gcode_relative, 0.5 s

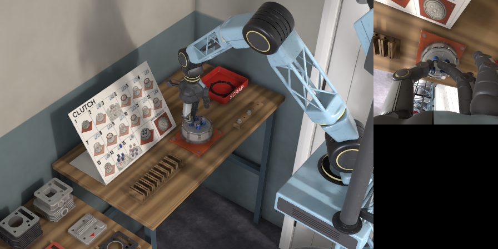R 667 49 113, 0 0 -100, 29 -96 0, 7, tips 0 -17 175, 30 95 176, 0 14 177, -30 95 176. Base. Camera -359 1367 1486, 47 -60 -65, -78 -63 1

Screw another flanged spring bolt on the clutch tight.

G91 G1 X0.0 Y-0.5 Z-0.2 A-0.3 B0.5 C-51.9 S0.0
